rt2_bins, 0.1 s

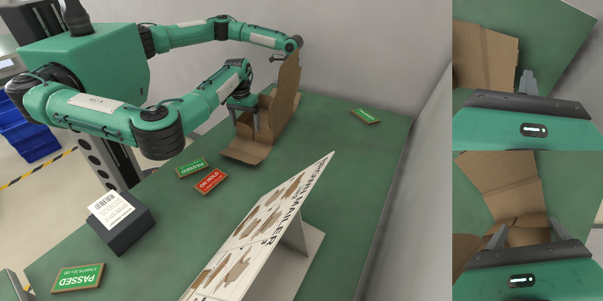R 574 57 848, 13 -4 -99, -94 30 -14, 90. L 697 453 810, 0 0 -100, 22 98 0, 0. Base. Camera 741 -627 1339, -26 71 -66, 95 29 -7

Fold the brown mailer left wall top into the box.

0 128 128 128 128 128 128 46 128 125 126 128 128 127 255 128 128 128
